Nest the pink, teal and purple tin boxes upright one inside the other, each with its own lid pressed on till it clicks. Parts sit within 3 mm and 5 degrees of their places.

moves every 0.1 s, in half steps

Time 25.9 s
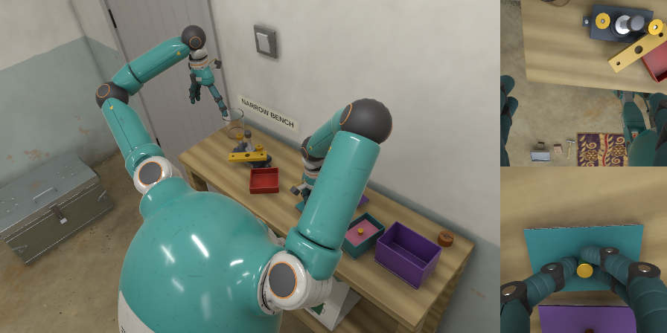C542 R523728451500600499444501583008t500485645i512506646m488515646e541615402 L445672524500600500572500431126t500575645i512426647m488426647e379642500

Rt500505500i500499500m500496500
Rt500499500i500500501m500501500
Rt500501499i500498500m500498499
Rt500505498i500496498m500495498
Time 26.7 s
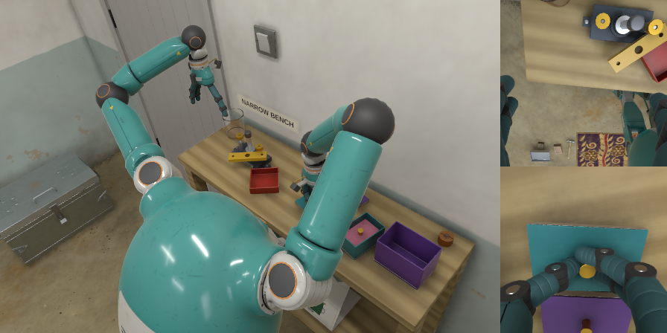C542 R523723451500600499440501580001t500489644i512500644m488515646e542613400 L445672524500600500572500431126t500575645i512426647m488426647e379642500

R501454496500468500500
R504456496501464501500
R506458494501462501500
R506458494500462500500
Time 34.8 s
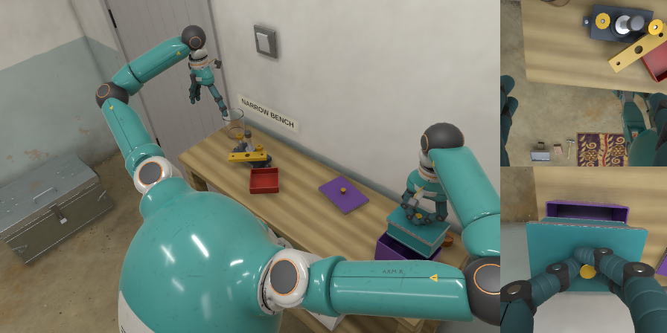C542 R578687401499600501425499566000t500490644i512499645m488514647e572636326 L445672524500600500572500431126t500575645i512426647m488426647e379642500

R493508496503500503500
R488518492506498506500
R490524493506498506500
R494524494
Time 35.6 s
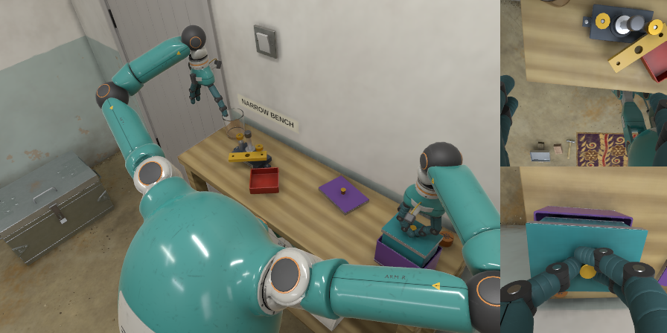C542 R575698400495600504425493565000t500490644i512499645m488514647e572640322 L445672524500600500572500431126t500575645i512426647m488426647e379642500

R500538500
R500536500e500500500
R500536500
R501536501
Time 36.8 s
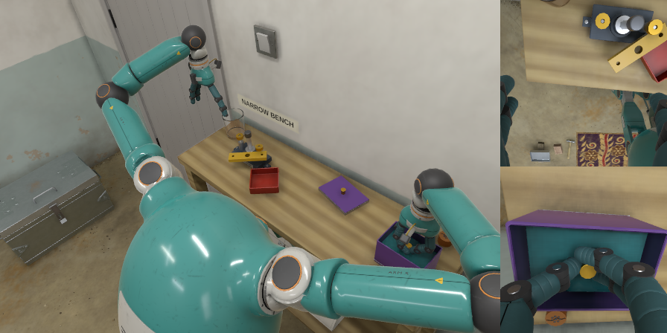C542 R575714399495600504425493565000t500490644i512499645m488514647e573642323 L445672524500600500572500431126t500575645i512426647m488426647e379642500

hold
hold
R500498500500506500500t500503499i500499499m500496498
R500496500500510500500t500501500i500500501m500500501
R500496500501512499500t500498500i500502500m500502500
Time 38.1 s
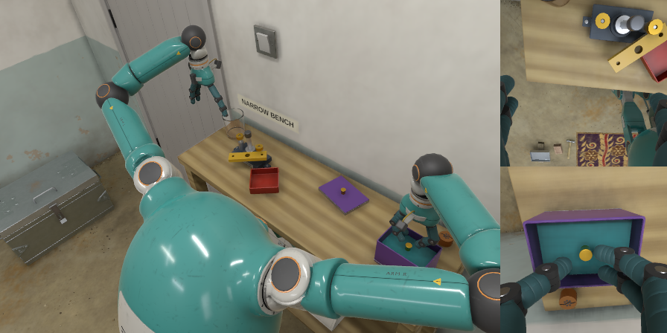C542 R575703399499600501432499574023t500480645i512518646m488521646e573640324 L445672524500600500572500431126t500575645i512426647m488426647e379642500

R500488500
hold
R500500500
R499498504
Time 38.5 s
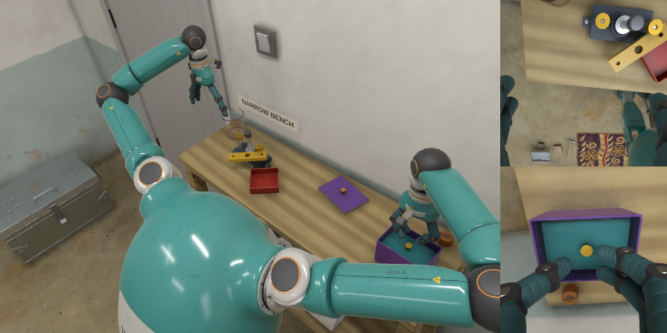C542 R575702399500600500432500574022t500480645i512519646m488520647e573639324 L445672524500600500572500431126t500575645i512426647m488426647e380642500

R492494517e501484520
R483488536499502501500
R472484562499506501500
R463488583500508500500
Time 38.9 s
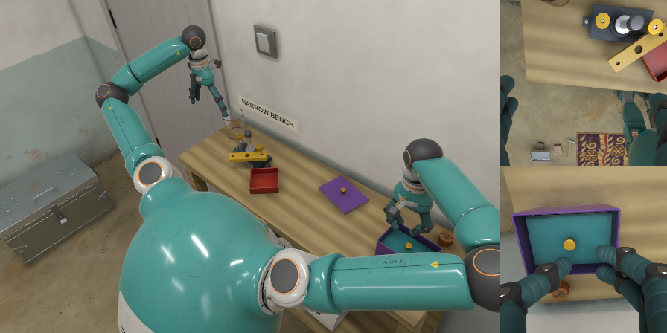C542 R572700407500600500434500575022t500480645i512519646m488520647e574634333 L445672524500600500572500431126t500575645i512426647m488426647e379642499

R457496595500510500500
R456504596500510500500e497468605
R457514595500510500500e490472606
R459522593500510500500
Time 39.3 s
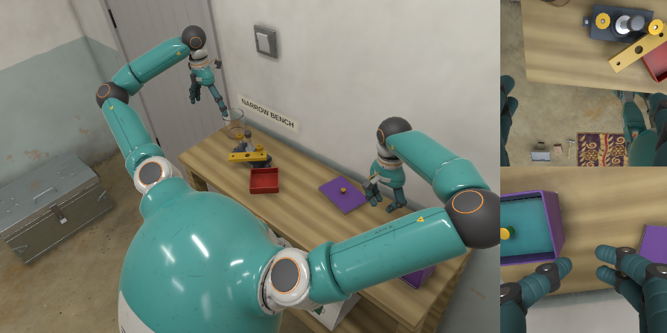C542 R563700427500600499439501579022t500480645i512519646m488520647e574628355 L445672524500600500572500431126t500575645i512426647m488426647e380642500

R459528593500510500500
R459532593500510500500
R460534592503510500500
R460536589503510500500
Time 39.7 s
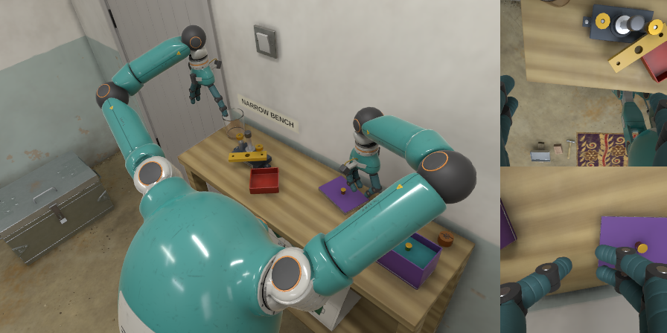C542 R554707447500600498446501584022t500480645i512519646m488520647e570628378 L445672524500600500572500431126t500575645i512426647m488426647e380642500

R461534587500510500500
R463532583500508500500
R469526564
R480518542503502500500
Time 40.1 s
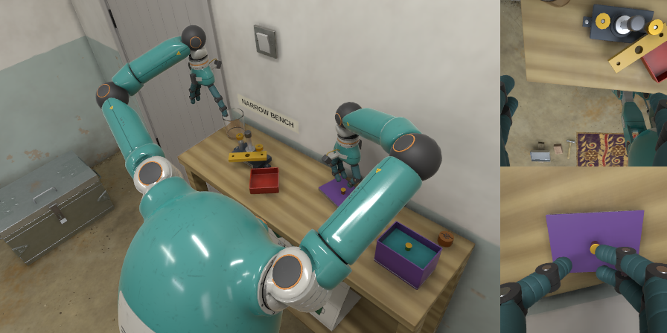C542 R547714464500600498450502587022t500480645i512519646m488520647e564633396 L445672524500600500572500431126t500575645i512426647m488426647e380642500

R493508519
R499502504
R500500500500500500500
R500500500
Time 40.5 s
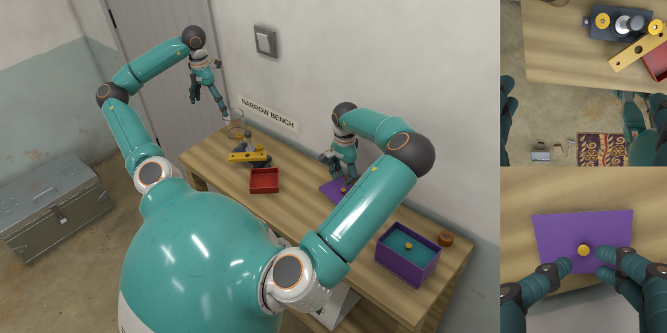C542 R545715467500600499451501587022t500480645i512519646m488520647e563634398 L445672524500600500572500431126t500575645i512426647m488426647e380642500

hold
R501502499
R501516499
R501532499
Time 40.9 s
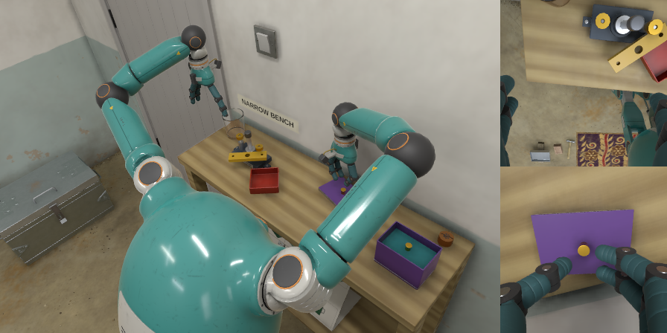C542 R546716467500600499451501587022t500480645i512519646m488520647e563634398 L445672524500600500572500431126t500575645i512426647m488426647e379642500

R500542500
R500540500
R499534499
R499526499
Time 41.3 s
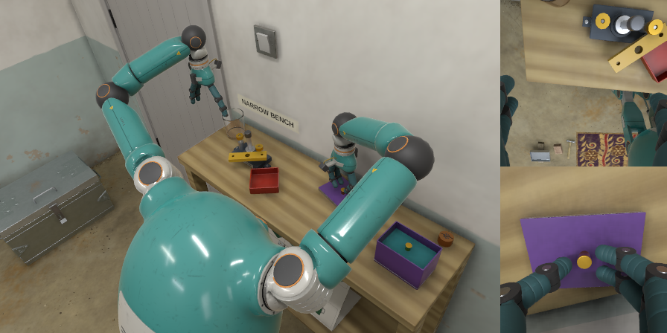C542 R546724467500600499451501587022t500480645i512519646m488520647e564638400 L445672524500600500572500431126t500575645i512426647m488426647e380642500

R500520500
R500512500
R500506500
hold
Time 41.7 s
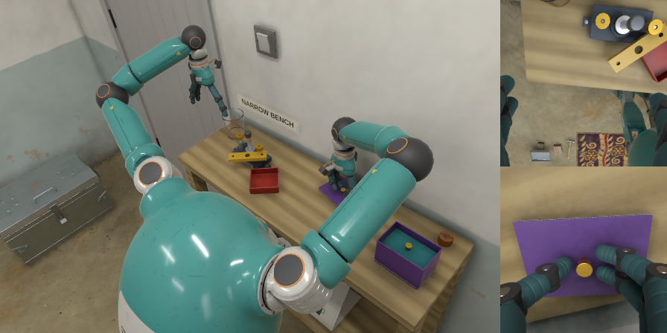C542 R545728467500600499451501587022t500480645i512519646m488520647e564640401 L445672524500600500572500431126t500575645i512426647m488426647e379642500

hold
hold
Rt500504500i500496500m500495500
R500502500
Rt500504500i500496500m500495500
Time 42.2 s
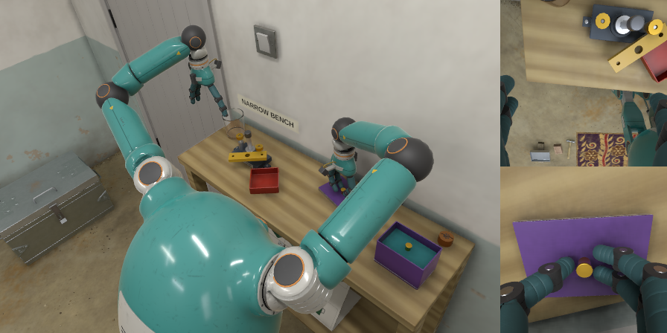C542 R545728467500600499451501587016t500483645i512516646m488516647e564640401 L445672524500600500572500431126t500575645i512426647m488426647e379642500

R500502500t500504500i500495500m500495500
Rt500504500m500495500
Rt500504500i500495500m500495500
Rt500499500i500495500m500500499
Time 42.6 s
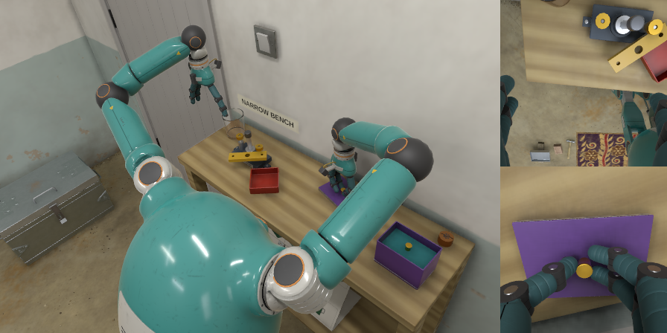C542 R545728467500600499451501587010t500486646i512512646m488513647e564640401 L445672524500600500572500431126t500575645i512426647m488426647e380642500

Ri500495500m500500499
Ri500495500
Ri500495500
R500496500t500502499i500499499m500499499
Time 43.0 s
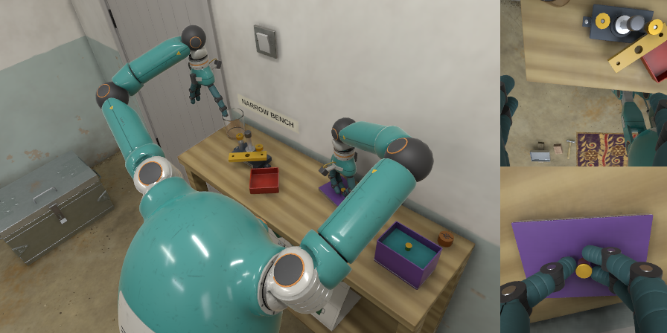C542 R545728467500600499451501587009t500484645i512506647m488514646e564640401 L445672524500600500572500431126t500575645i512426647m488426647e380642500

R501480499t500506498i500498498m500496498
R504460493t500509497i500497498m500494498
R513442471503496500500m500493498
R525430447503492500500i500497499e518454434
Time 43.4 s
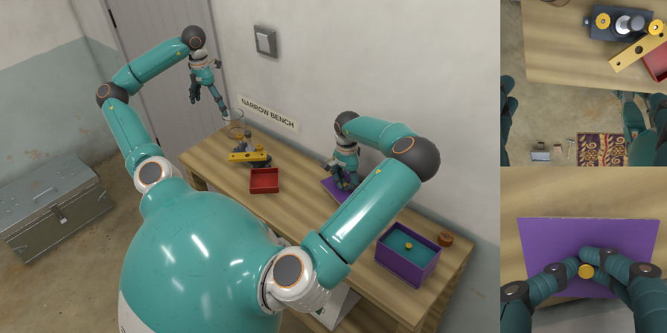C542 R548719463500600500449500586004t500488644i512504645m488514646e565636396 L445672524500600500572500431126t500575645i512426647m488426647e379642500

R535430431503490500500m500492497
R538434425500488500500m500491497
R538438423500488500500
R538436423500488500500
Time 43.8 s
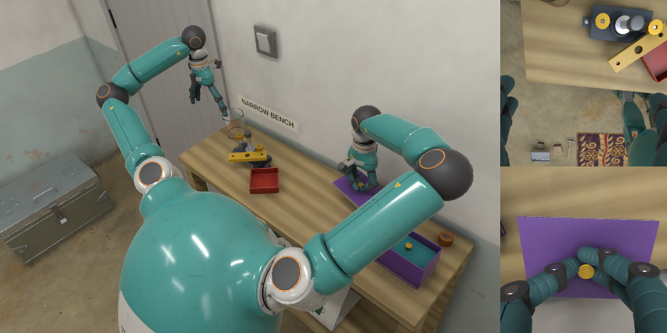C542 R555704446500600501442499581003t500488644i512502644m488513646e570628377 L445672524500600500572500431126t500575645i512426647m488426647e380642500

R539440421500488500500
R539442421500488500500
R542448418500488500500
R544456415500488500500e505504405
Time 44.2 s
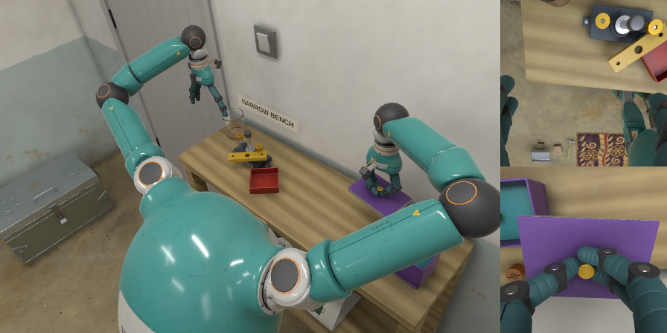C542 R564692429500600502435498576003t500488644i512502644m488513646e573627356 L445672524500600500572500431126t500575645i512426647m488426647e380642500

R546470411500488500500e503514401
R546486408500488500500e502526402
R544506410500490500500e500536407
R543518417500490500500
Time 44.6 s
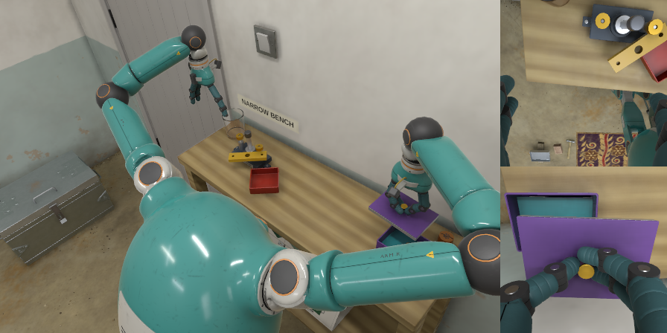C542 R573690410499600504429497570003t500488644i512502644m488513646e573632335 L445672524500600500572500431126t500575645i512426647m488426647e380642500

R534522438
R522520460
R509512481
hold
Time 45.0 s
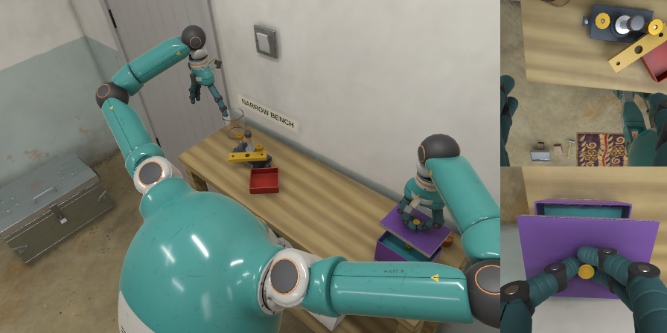C542 R577694402499600503427497569003t500488644i512502644m488513646e572637325 L445672524500600500572500431126t500575645i512426647m488426647e379642500

hold
hold
R493516496496500499500
R487532490493498499500
R488540489493498499500
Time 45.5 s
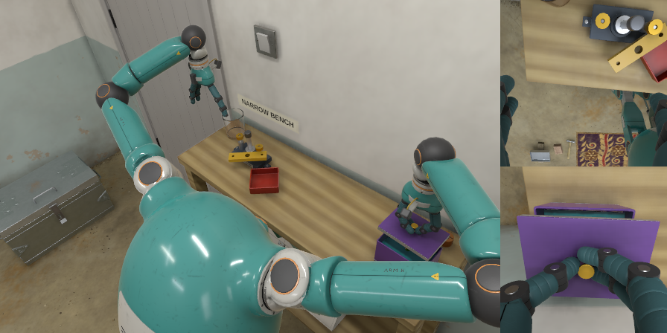C542 R576697401500600500427500568003t500488644i512502644m488513646e573638326 L445672524500600500572500431126t500575645i512426647m488426647e379642500

R491536492494500500500
R496528496
R499520499
R500514500
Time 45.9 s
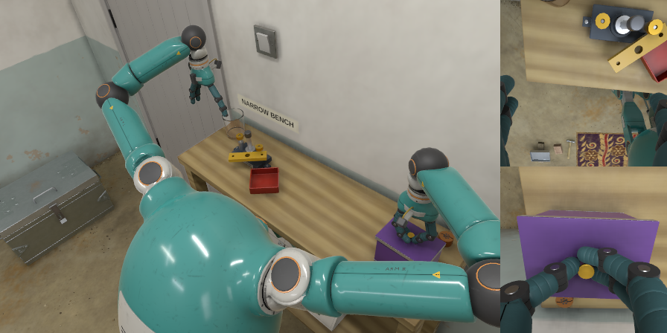C542 R575704400500600498427501568003t500488644i512502644m488513646e573639326 L445672524500600500572500431126t500575645i512426647m488426647e379642500

R500512500
R500514500
R500518500
R500520500
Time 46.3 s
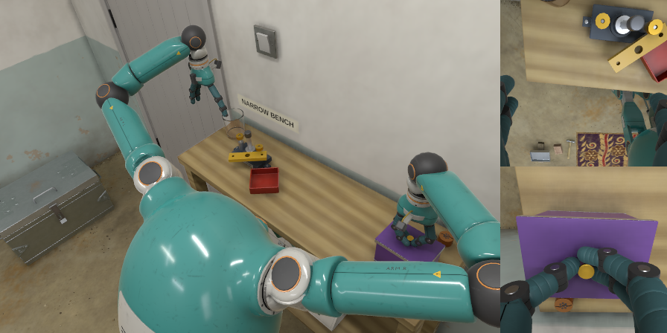C542 R575707400500600498427501568003t500488644i512502644m488513646e574639326 L445672524500600500572500431126t500575645i512426647m488426647e379642500

R500520500
R500524500
R501530499
R501530499t500506498i500499500m500495499
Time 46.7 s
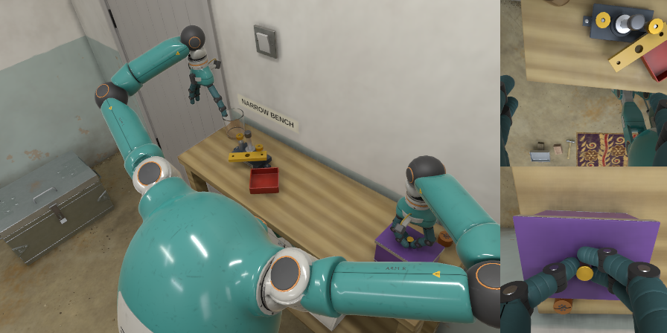C542 R575708400501600499427502568002t500488644i512502644m488512645e574640327 L445672524501600500572500431126t500575645i512426647m488426647e379641499

R501530499
hold
R501530499
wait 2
R501514499
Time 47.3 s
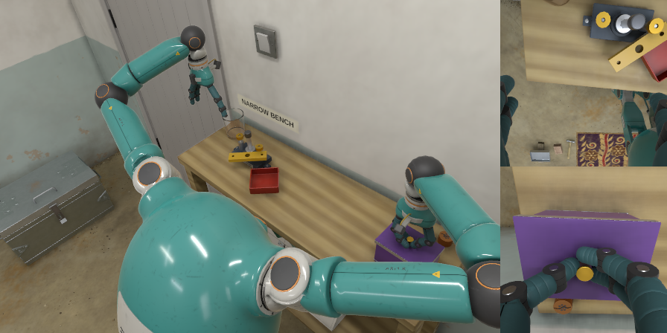C542 R575708400501600498427502568002t500488643i512502644m488512644e574640327 L445673524500600500572500431126t500575645i512426647m488426647e380642500

R501500499e497494500
R500492500
R500486500
R500484500
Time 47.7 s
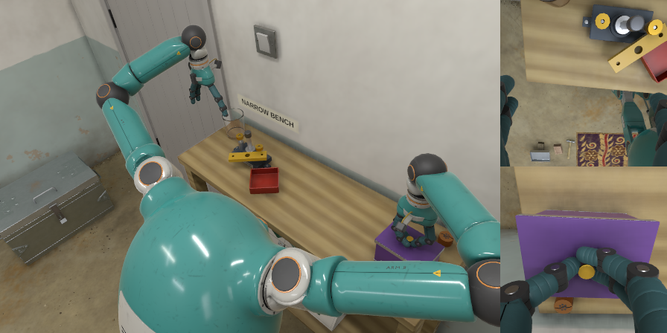C542 R575707400500600498427501568002t500489644i512502644m488514646e574639327 L445672524500600500572500431126t500575645i512426647m488426647e380642500

R500486500m500492497
hold
hold
hold
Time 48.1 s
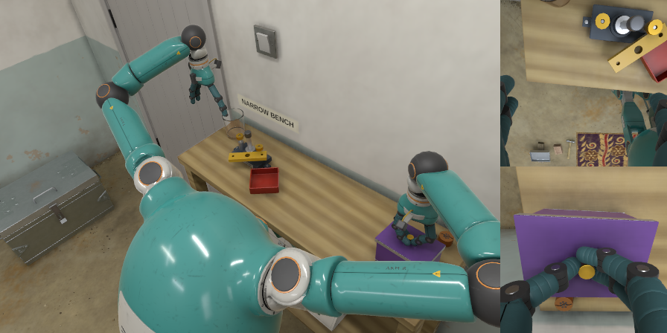C542 R575706400500600498427501568001t500489644i512502644m488513646e573639326 L445672524500600500572500431126t500575645i512426647m488426647e379642500

hold
hold
R500506500
R500514500
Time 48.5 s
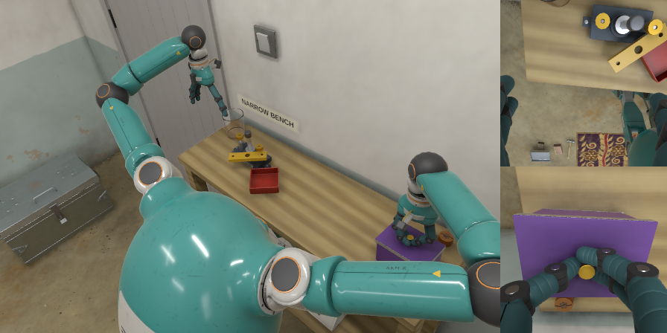C542 R575707400500600498427501568001t500489644i512502644m488513646e574639326 L445672524500600500572500431126t500575645i512426647m488426647e379642500

R500514500
R499508501
hold
R500502500t500503499i500502500m500494498
Rt500501500i500503501m500496499
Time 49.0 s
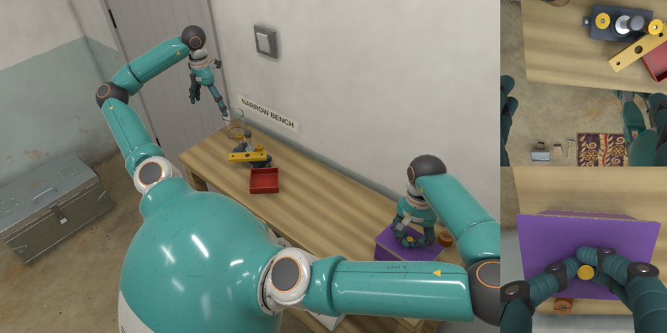C542 R575708400500600498427501568002t500488644i512502644m488513646e574639327 L445672524500600500572500431126t500575645i512426647m488426647e379642500

hold
R500502500499502499500t500501500m500497499
R500500500499506499500t500501500i500499500m500499500
R500496500500510500500t500500499i500499499m500501500
